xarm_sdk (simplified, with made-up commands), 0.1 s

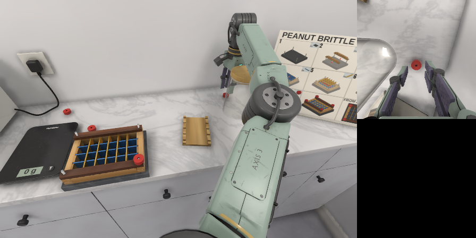R 898 -108 54, 0 0 -100, 90 44 0, 39. Base. Head 9 43. Camera 238 12 450, 73 11 -68, 15 -99 0
arm.set_servo_cartesian([898.4, -108.4, 54.2, 180.0, -0.1, 116.0])
arm.set_gripper_position(273)
base.move(0.0, 0.0, 0.0)
head.move(8.5, 42.8)

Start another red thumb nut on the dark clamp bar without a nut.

arm.set_servo_cartesian([898.2, -107.4, 38.2, 180.0, -0.1, 116.5])
